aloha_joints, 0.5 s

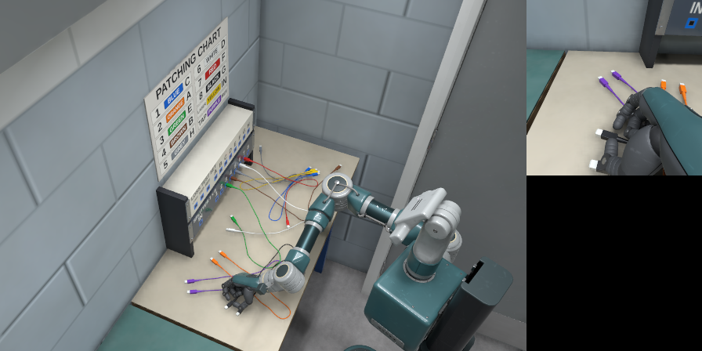R joints 88 -2 -104 104 -150 69 -46, 445 290 4, 7 55 -83, 100 0 9, 5, tips 19 32 106, 18 62 108, 6 43 75, -10 40 66, -22 39 59. Torso joints 539. Base. Camera -102 791 1345, 46 -52 -72, -72 -69 4
[1.529, -0.034, -1.808, 1.818, -2.617, 1.207, -0.804, 0.06, 0.019, 0.032, 0.106, 0.018, 0.062, 0.108, 0.006, 0.043, 0.075, -0.010, 0.040, 0.066, -0.022, 0.039, 0.059, 0.539, 0.000, 0.000, 0.000]

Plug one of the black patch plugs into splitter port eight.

[1.525, -0.037, -1.813, 1.815, -2.627, 1.209, -0.800, 0.00, 0.018, 0.037, 0.106, 0.019, 0.054, 0.108, 0.006, 0.043, 0.075, -0.010, 0.040, 0.066, -0.021, 0.039, 0.059, 0.538, 0.000, 0.000, 0.001]
